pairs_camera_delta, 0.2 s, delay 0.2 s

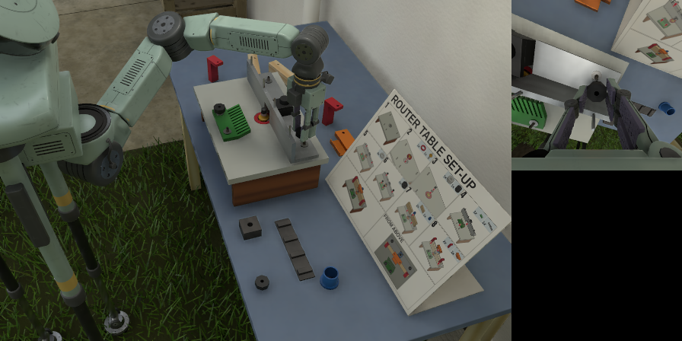R 121 -108 1280, 0 70 71, 62 56 -55, 31. Base. Camera 1030, 1 -70 -71

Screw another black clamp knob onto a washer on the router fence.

position x=+0 y=+3 z=+4 rotation rx=+0.0 ry=+0.1 rz=+0.0 grip=-9 | base forward=+0 left=+0 turn_left=+0.0
